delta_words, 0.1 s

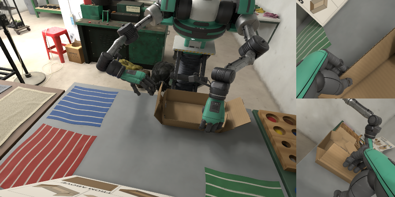R 10 464 597, 40 91 -8, 90 -41 -15, 55, tips 15 12 124, 21 82 126, 4 82 126, -12 82 122, -28 84 109. L 252 513 443, 6 98 17, 28 -18 94, 0, tips 16 -42 124, 22 -54 125, 3 -52 125, -12 -52 120, -29 -50 109. Base. Camera 1357, 3 65 76, 100 -5 0

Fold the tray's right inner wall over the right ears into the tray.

R near 1 close 1t500500500i500500500m500500500r500500500l500500500 L right 1 down 5 away 4 tipnear 5 tipleft 1 open 1t501467482i497519491m502510494r500502499l501501500 B500500500
